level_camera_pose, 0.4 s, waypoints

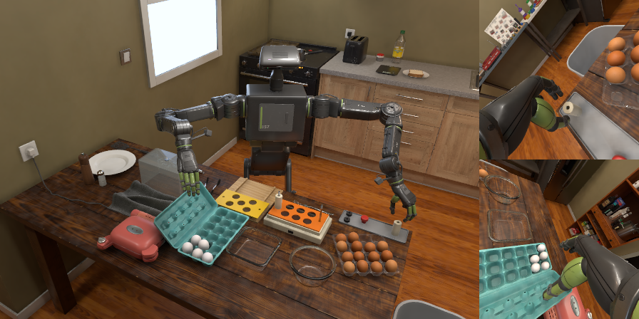R -176 853 1224, 1 100 0, 29 0 -96, 96, tips 15 -12 123, 21 106 124, 4 106 125, -13 107 122, -28 104 102. L 684 1033 1256, -1 100 0, -65 -1 76, 45, tips 15 -17 124, 23 -76 125, 6 -77 126, -10 -40 66, -22 -39 60. Base. Camera 1910, 0 52 86, 100 -1 0
R456713556501600500529500404096t500500500i500500500m500500500r500500500l500500500 L671758564499600500435499576045t500500500i500500500m500500500r500500500l500500500 B500500500

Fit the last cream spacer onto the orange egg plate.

L671769564500600500434500576044
